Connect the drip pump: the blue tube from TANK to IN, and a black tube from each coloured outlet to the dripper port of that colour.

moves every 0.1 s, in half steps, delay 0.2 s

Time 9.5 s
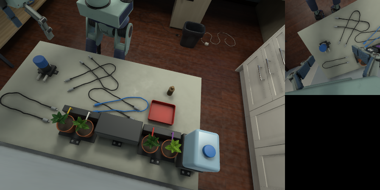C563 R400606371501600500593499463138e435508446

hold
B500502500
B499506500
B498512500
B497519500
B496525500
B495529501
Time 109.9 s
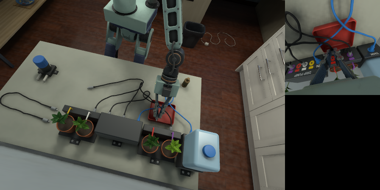C563 R530660308490586451598500480012e514537399

hold
hold
hold
R493500496498500499500
R484500491
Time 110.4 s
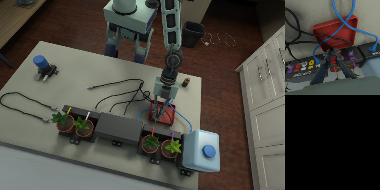C563 R529660307490587451598500480012e513537399

R483500487
R488500482
R495502482
R497500481
R495498480498502501500
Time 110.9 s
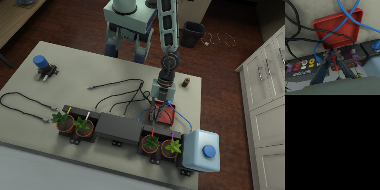C563 R526660304490586450598500480012e511538397

R495498480
R495498480496500501500
R493498475
R489496466494500500500
R487494459
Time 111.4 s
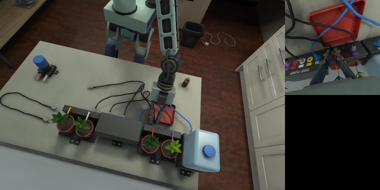C563 R525660300489586449598500480012e511540395

R486494454490500499500
R485492452
R487492459489502501500
R488492461
R492496477494500500500
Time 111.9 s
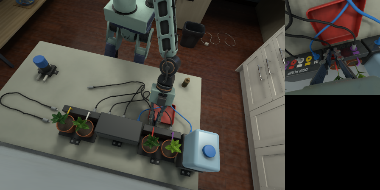C563 R525660299490586450598500480012e509542393

R498498491498498501500
R501500498498500501500
hold
R499500498500500500500
hold
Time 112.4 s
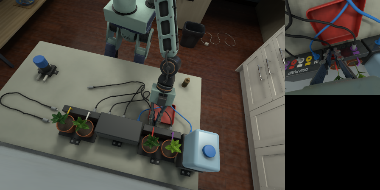C563 R525660299489586450598500479012e510541394

hold
R502500501
R501502502
R503502505
hold
hold
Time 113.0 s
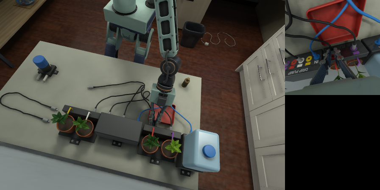C563 R525660299489586450598500479012e510541394

R501500502502500501511
hold
R500500500
hold
hold
hold
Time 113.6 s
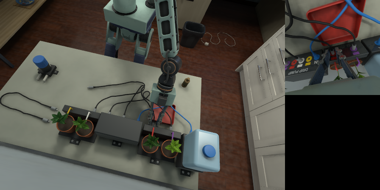C563 R525660299489586450598500480024e510541394

R496480513500502500500
R487462530500506500500
R461458549500518500500
R431468561500532500503e494452544
R407482565500542500500
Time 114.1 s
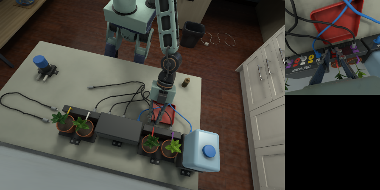C563 R524656302488586450597500477024e509537397

R395494562502546501500
R394500559502546501500
R392502559502548501500
R392502559502548501500
R392502559502548501500
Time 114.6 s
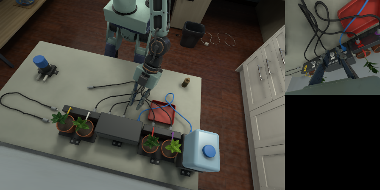C563 R500651319472586458583500444027e508527407

R392502559500548500500
R392502559500546500503
R392502557502546501500
R391504556502546501500
R400510551501542502500e469504483
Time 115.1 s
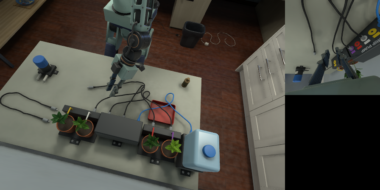C563 R470652335457587474550499413028e504524409

R417514545501536502500e472508480
R442520529500526500500e485512481
R468522516500514500500
R490514506
hold
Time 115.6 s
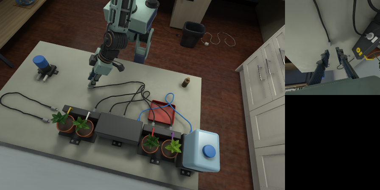C563 R446655348451587492516500401030e497526405

R500500500
hold
hold
R502516501499502502500
R502532499
R502544499499502502500
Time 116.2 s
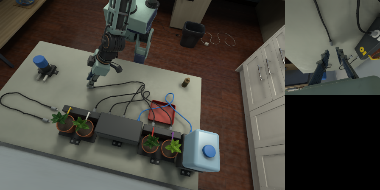C563 R445657349451587493514500401030e497527403

R500546500499502502500
R499538502
R502528501
R500514500
hold
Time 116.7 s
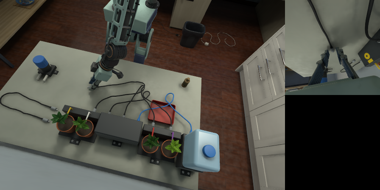C563 R445668349449586494512500401030e502535397

hold
R500502500500500500490
R500502500500500500490
R500502500500500500473
R500500500
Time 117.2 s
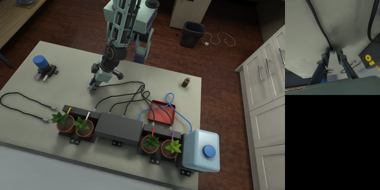C563 R445669349449586493512500401022e503536396

hold
hold
hold
hold
hold
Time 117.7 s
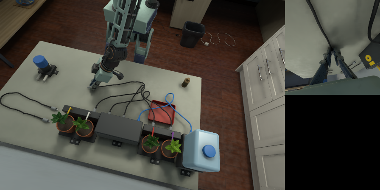C563 R445670349449586493512500401013e503536396

hold
R502476499500498500500
R510454494500492500500
R532442484500476500500
R554444472502458501500
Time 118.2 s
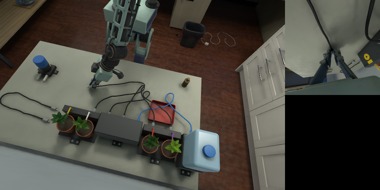C563 R446666348449586492514500401012e503535397

R568460465502448501500
R571478462501442498500
R573488462501440498500
R574490461501440498500
R574492461501442498500
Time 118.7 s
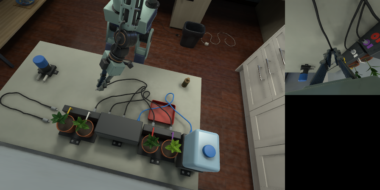C563 R461655340457586472555500417012e504525409

R572494460502442499500
R572496458501440498500
R567502455501442498500
R549520452501454498500
R528538452501468498500
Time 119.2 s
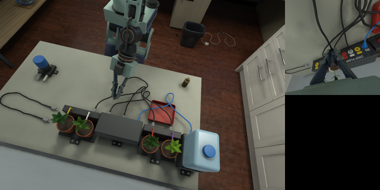C563 R481653328479586454591500459012e503522412

R508534458501484498500
R493518467
R491508481
hold
hold
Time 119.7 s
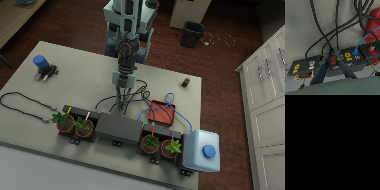C563 R485660317489587452598500478012e497528402

hold
hold
R491500495498498501500
R482500491496494501500
R485500487
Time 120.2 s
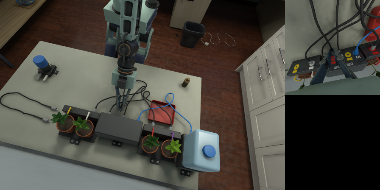C563 R485660317489587451598500478012e497529402

R488500484
R493500481
R497500481
R499500481
R497498481498500499500
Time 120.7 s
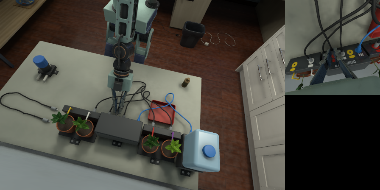C563 R482660313490586450598500480012e495530400

R496496478496500499500
R496496476496500501500
R496494470494500500500
R493492465
R494490461492500500500
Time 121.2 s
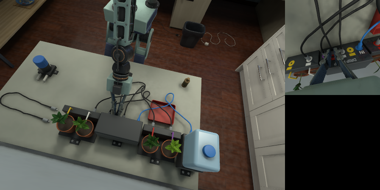C563 R481660309489585449598500480012e492531398

R494488463
R494488461
R493490465
R497492481494498498500
R502496494498498499500
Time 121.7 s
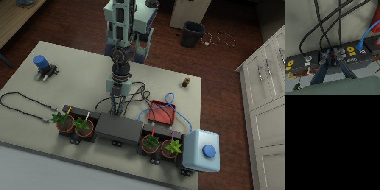C563 R481660308490585449598500480012e490532397

R502496501500500500500e489496501
R502498501e487498501
R501498502500498500500e496498501
Re499498502
R501498502500500500500
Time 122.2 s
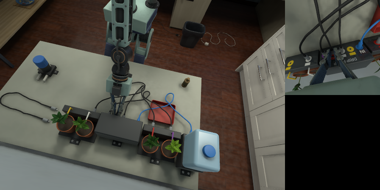C563 R481660308490585449598500480012e488531397

hold
R500500500
hold
hold
hold
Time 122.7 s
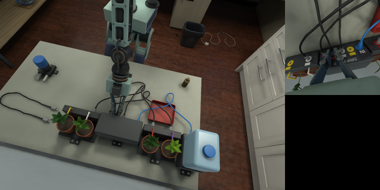C563 R481660308490585449598500480012e488532397

R501500502500500500512
hold
R501498502
hold
hold
hold
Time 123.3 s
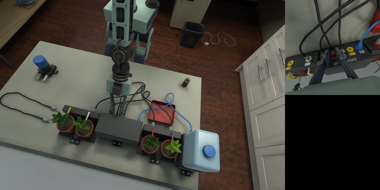C563 R481660308490585449598500480025e489531397

R498502499
hold
hold
hold
R497478512500496500500
R492460527500492500500
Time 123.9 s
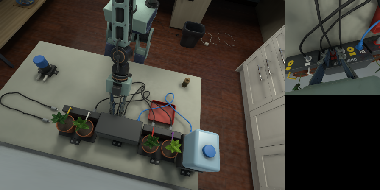C563 R481660308490585449598500480025e488531397

R477454537502486499500
R464458540502478499500e406464546
R454458539502476499503e398470552
R456464537502474499500e388484551
R452472530502472499500e381498552
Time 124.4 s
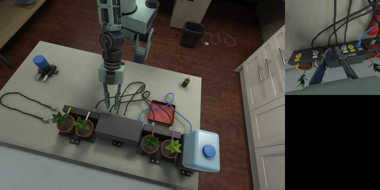C563 R474650316496586449600500493025e475523406

R453478528502472499500e383508552
R453476528502474501500e389514556
R444476530502470501500e385524561
R431476530502464501500e383536567
R423476530502460499503e387546568
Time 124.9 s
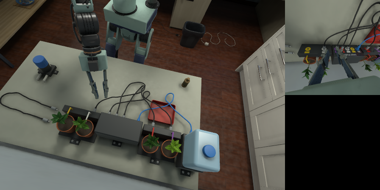C563 R462642325508587452598501518028e446522421

R410482524504452501500
R390494513503440503500
R375512494503438503500
R376532475505442504500
R389546460505448505500
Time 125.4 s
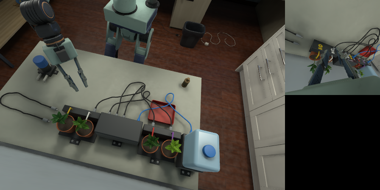C563 R437638331527589463580500560031e415539437

R401552453503454505500
R413552457503460505500
R426552460502466507500
R438548464502470507500
R455544475502478507500
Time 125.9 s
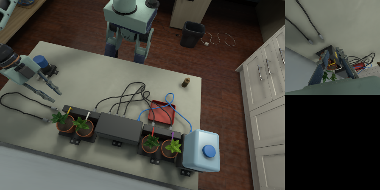C563 R409648321539590481545499589031e405571420

R475540485500488506500
R490524493
hold
R499502498
hold
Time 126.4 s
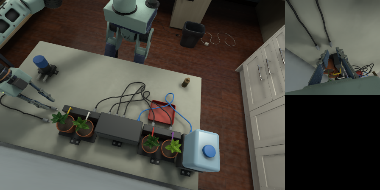C563 R401657317539591487532500595031e413585404

hold
hold
R496514501501500498500
R492530500
R494542498499500498500
R498544499
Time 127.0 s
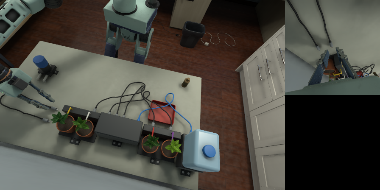C563 R400658317539591487533500595031e413586403

R498536501
R498524499
R500512500
hold
hold
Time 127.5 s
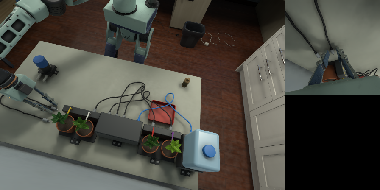C563 R399668317540590486533500595031e414593402

R500502500500500500470
hold
hold
hold
hold
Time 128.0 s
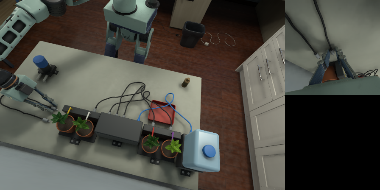C563 R399668317540591486533500595018e414593402

hold
hold
hold
hold
hold
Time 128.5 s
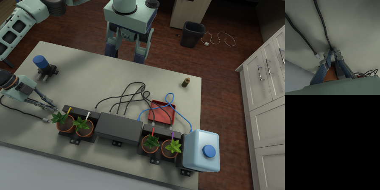C563 R399668317540591486533500595012e414593402

R503478505
R509456513500502500500
R520446524500510500500e457442563
R536450533501516498500
R547452538499520498500
R564460545499528498500
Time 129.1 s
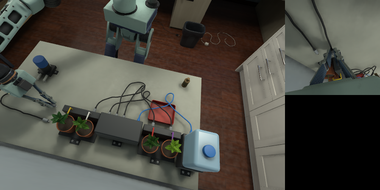C563 R401661319539591485536500593012e409585409

R576468553501534498500
R587474558501538498500
R595476560501542498500e515402573
R598478563502544499500
R600478566503544497500
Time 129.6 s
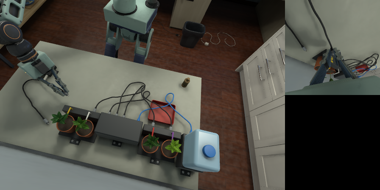C563 R419651332532591474561501579012e403561433

R600478566503542497500
R598478563502542499500
R601480562502544499500
R601480562502544499500
R593484547502540499500
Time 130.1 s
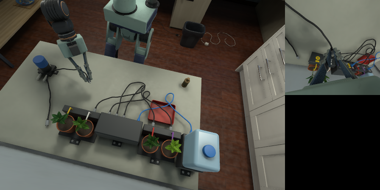C563 R446646349519591463588501548012e422529444

R587490529502538499500e632448490
R582494513502532499500e610468485
R566500496502524499500e580486475
R552504477502518499500e552498465
R547508467501516498500e536506460
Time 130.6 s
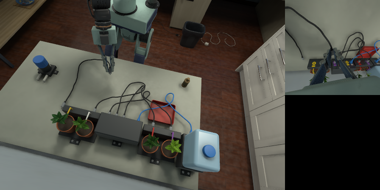C563 R471642360504591459599501512012e460509441

R548510464501516498500e529510456
R554514442501516498500e526520439
R560518419502516501500e525530418
R564522406502518501500e526540410
R565522404498518499500e529546413
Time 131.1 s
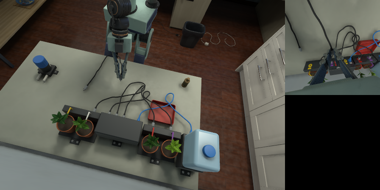C563 R485644350499591460600500496012e471511429

R562524407498516501500e530550417
R557530410498516501500
R537544419498512499500
R517552434
R497540451499502498500
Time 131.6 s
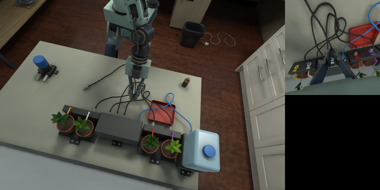C563 R501651325491592462598501480012e478524404

R491522464
R491508481498500499500
hold
hold
hold
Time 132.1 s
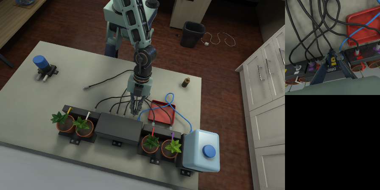C563 R502660312491592461597500477012e479535394

hold
R493500496498500501500
R486500492
R485500487498500499500
R488500484
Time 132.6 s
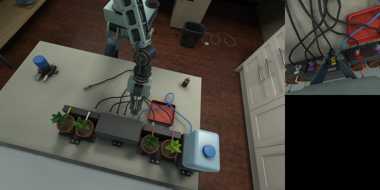C563 R502660312490591460597500477012e480534394

R495500482
R499500483
R497500481
R495498480498500501500
R494498477496500501500
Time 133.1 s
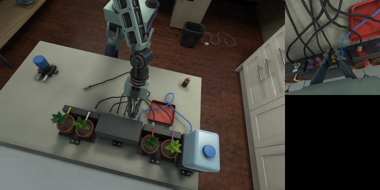C563 R499660308491591460597500477012e478536393

R493496475496500501500
R490494468494500500500
R488492461492500500500
R488492455489500501500
R486492453
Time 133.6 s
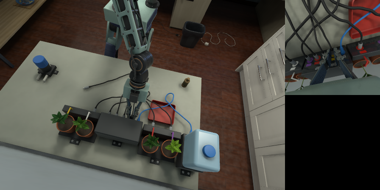C563 R499660305490591460597500477012e477538391

R487492457487500501500
R490492462
R494494477494500500500e502498501
R500496494498500501500e497498503
R501498498499500502500e501498502
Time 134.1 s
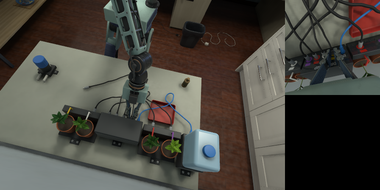C563 R498660303491591459597499477012e477539390

R502498501
hold
hold
R501500502
hold
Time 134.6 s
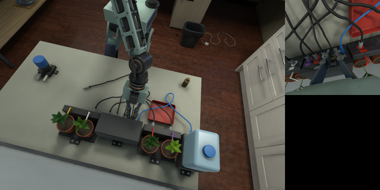C563 R498660303490591460597500477012e476539391

hold
R501500502501500498512
hold
R499500502
R499500498
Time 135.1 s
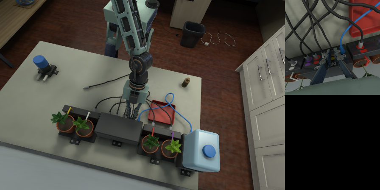C563 R498660303490591459597500477013e477539391

R499500498
hold
hold
R497482512500502500500
R489464526499506502500
